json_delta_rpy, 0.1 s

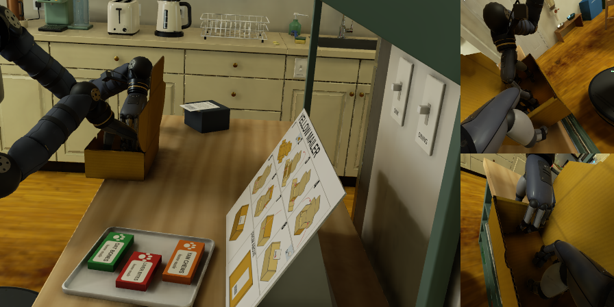R 467 -15 878, -2 -1 -100, 77 64 -2, 30, tips 15 24 124, 24 70 125, 6 70 125, -10 40 66, -21 39 59. L 464 117 892, 0 -5 -100, 2 100 -5, 34, tips 15 -23 124, 21 -71 125, 4 -73 125, -12 -69 122, -28 -71 109. Base. Camera 752 -1355 1425, 1 94 -35, 100 1 5

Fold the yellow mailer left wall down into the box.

{"right": {"grip": 0.43}, "left": {"position": {"x": 0.0, "y": 0.5, "z": -0.5}, "grip": 0.29, "thumb": {"thumb_x": 0.0, "thumb_y": -1.0, "thumb_z": 0.1}, "index": {"index_x": 0.0, "index_y": 1.0, "index_z": 0.1}, "middle": {"middle_x": 0.0, "middle_y": 0.9, "middle_z": 0.0}, "little": {"little_x": -0.1, "little_y": 1.3, "little_z": 0.0}}}
